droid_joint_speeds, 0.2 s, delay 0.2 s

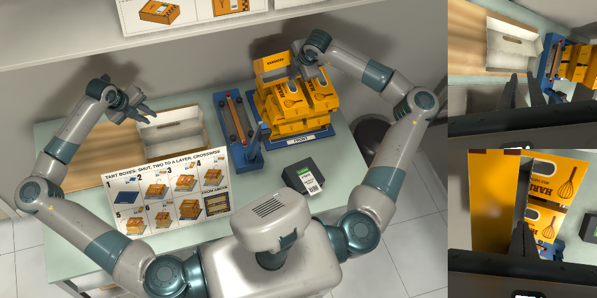R joints 97 50 -88 95 -96 83 129, 708 -325 323, 30 4 -95, -95 -11 -31, 1. L joints 81 46 -72 93 98 -76 65, 683 194 283, 13 -46 -88, 32 -82 48, 22. Torso joints 845. Base. Camera -165 203 1578, 45 -15 -88, -26 -97 3

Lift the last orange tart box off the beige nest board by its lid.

[-0.03, 0.04, 0.00, -0.02, -0.04, -0.05, -0.01, 1.00, -0.05, -0.36, -0.21, -0.80, -0.15, -0.14, -0.68, 0.83, 0.000, 0.000, 0.000, 0.00]
